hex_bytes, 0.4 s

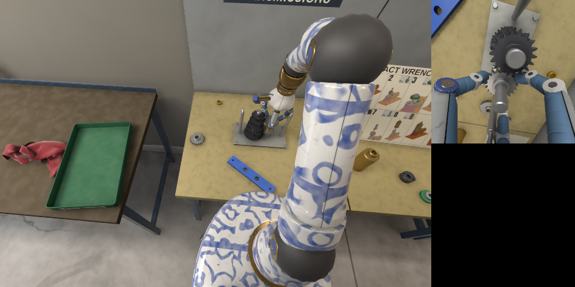R 215 640 487, -5 100 -1, 35 2 94, 46, tips 0 -34 146, 25 14 146, -26 15 146. Base. Camera 1453, 0 86 51, 100 0 0

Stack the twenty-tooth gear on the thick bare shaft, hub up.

7F580694A8037FF7F2C7A800800800800800800800800800800800800
